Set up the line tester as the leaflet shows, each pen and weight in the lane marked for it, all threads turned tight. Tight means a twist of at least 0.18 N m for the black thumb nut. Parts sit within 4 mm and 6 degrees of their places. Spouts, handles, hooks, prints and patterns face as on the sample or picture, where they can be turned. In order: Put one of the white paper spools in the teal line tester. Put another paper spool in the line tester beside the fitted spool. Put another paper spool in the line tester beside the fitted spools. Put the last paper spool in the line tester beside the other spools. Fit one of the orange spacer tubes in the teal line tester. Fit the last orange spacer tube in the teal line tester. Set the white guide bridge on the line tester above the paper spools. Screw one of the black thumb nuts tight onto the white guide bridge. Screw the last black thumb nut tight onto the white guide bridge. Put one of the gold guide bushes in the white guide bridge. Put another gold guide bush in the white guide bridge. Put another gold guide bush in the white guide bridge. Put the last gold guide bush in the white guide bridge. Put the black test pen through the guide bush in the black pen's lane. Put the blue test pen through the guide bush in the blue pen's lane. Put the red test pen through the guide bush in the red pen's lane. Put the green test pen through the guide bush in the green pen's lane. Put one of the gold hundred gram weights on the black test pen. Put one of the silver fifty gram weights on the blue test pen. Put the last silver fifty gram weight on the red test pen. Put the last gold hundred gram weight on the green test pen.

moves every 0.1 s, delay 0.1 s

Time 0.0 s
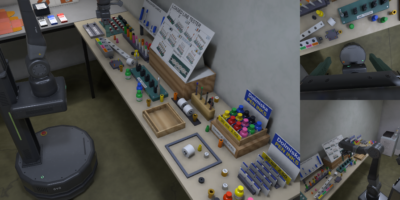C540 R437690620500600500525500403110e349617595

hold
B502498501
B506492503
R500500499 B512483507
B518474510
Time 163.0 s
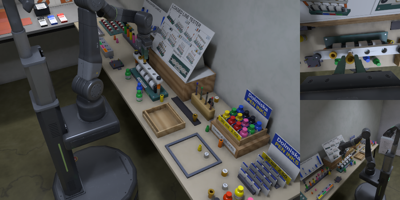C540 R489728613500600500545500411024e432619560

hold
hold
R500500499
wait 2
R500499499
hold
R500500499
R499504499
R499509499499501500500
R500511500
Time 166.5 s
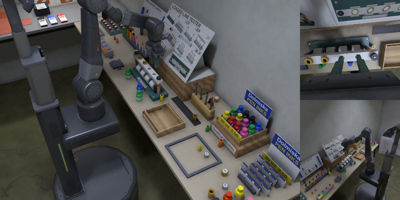C540 R505728591499600500545501411037e436619556

R536505451
R536505451
R536506451
R537506451
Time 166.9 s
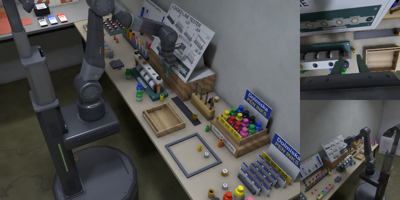C540 R521730570499600500545501411037e444620554

R537507451
R536508451
R535509451
R535512452
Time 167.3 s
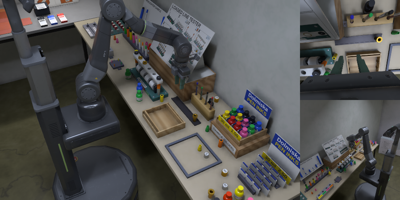C540 R537733549499600500545501411037e457624550

R535516453
R532522457
R527528463
R519529474
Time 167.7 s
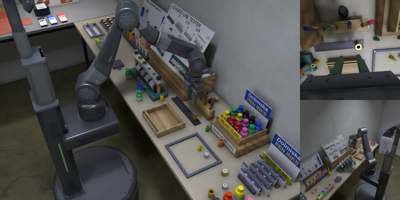C540 R551742530499600500545501411037e473631544

R510525486
R503516496
hold
R499500500
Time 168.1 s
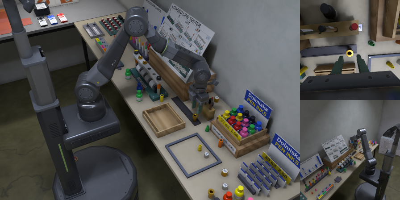C540 R555751525499600500545500411037e482637541

R499499500
hold
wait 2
R498498502
hold
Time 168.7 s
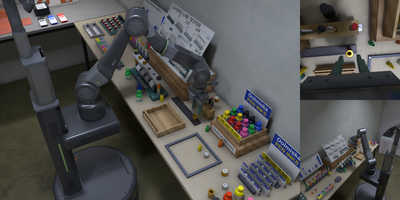C540 R555751524500600500545500411037e483637541

hold
hold
R499506500
R498513500500500499500
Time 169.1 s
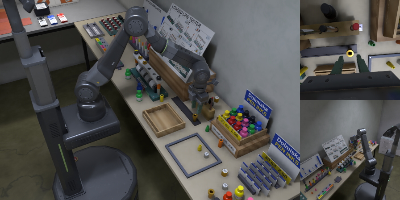C540 R555751525500600500545500411037e482637541

R498519500
R499520500
R499518500
R499512500
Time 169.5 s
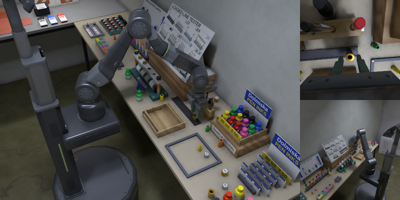C540 R555759525500600500545500411037e486640541

R498506500
hold
hold
hold
R500498500500500500482
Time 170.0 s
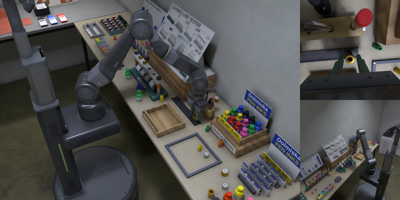C540 R555762525500600500545500411037e488641541

hold
R499499501
hold
hold
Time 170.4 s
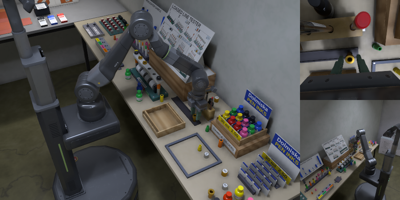C540 R555762525500600500545500411029e488641541

hold
R499495500
R498487500
R497475502
